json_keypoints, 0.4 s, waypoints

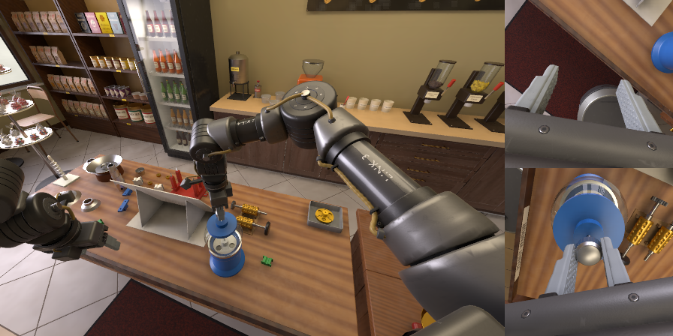R 572 -64 303, 0 0 -100, 100 -3 0, 29. L 525 259 342, 31 -5 -95, -18 -98 0, 70. Base. Camera 132 -27 816, 75 -25 -61, -32 -95 0
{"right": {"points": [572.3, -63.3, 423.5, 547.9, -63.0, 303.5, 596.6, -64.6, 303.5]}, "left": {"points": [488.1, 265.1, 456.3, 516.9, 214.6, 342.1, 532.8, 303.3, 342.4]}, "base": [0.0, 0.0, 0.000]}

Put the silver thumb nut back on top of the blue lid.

{"right": {"points": [572.4, -64.3, 414.9, 556.1, -64.2, 294.9, 588.5, -65.3, 294.9]}, "left": {"points": [488.1, 264.9, 456.3, 516.9, 214.5, 342.1, 532.8, 303.1, 342.4]}, "base": [0.1, 0.0, 0.000]}
